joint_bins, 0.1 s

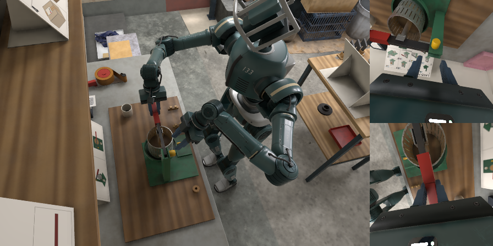R joints 78 17 -63 84 -100 99 -19, 506 -18 1098, 4 23 -97, 99 -15 0, 22. L joints 96 56 -77 121 -107 84 -124, 490 198 1176, 57 -8 -81, 15 99 1, 45. Torso joints 473. Base. Camera 691 645 2050, -25 -49 -83, -92 39 5

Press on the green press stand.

128 128 128 128 128 128 128 0 128 128 128 128 128 128 128 105 128 128 128 128
